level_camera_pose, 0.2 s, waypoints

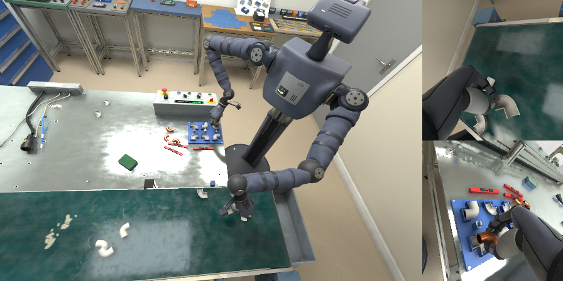R 152 943 779, 0 100 1, -65 0 -76, 16, tips 15 30 124, 24 61 126, 6 61 125, -10 41 60, -22 40 55. L 212 815 175, -17 97 15, -79 -22 57, 0, tips 15 -39 124, 17 -52 126, 6 -43 69, -10 -41 61, -21 -40 55. Base. Camera 1011, 11 83 55, 99 -13 0
R538736445500600501435500424016t500500500i500500500m500500500r500500500l500500500 L553704294483597515421478557000t500500500i500500500m500500500r500500500l500500500 B500500500

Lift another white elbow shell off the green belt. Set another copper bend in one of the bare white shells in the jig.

R538736445500600501435500424001t500505499i500497499m500498499 Lt501495499i501506498r500500501l500501501 B500500501
